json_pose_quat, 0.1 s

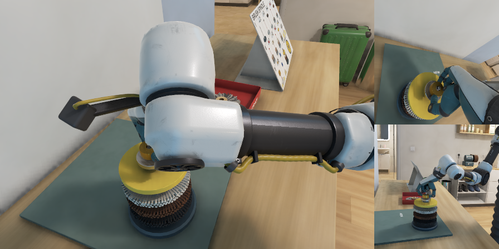R 519 -402 952, 1 1 -100, 25 -97 -1, 20, tips 17 23 106, 17 70 108, 6 45 63, -10 43 56, -22 41 51. Base. Camera 513 -91 1250, -15 -77 -62, -97 24 -6
{"arm": {"position": [0.519, -0.402, 0.952], "rotation": [0.005, -0.992, -0.127, -0.004], "gripper": 0.020, "thumb": [0.017, 0.023, 0.106], "index": [0.017, 0.070, 0.108], "middle": [0.006, 0.045, 0.063], "ring": [-0.010, 0.043, 0.056], "little": [-0.022, 0.041, 0.051]}, "base": [0.000, 0.000, 0.000]}

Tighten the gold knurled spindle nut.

{"arm": {"position": [0.518, -0.401, 0.952], "rotation": [0.001, -0.992, 0.125, 0.000], "gripper": 0.005, "thumb": [0.018, 0.031, 0.104], "index": [0.019, 0.060, 0.104], "little": [-0.021, 0.041, 0.052]}}
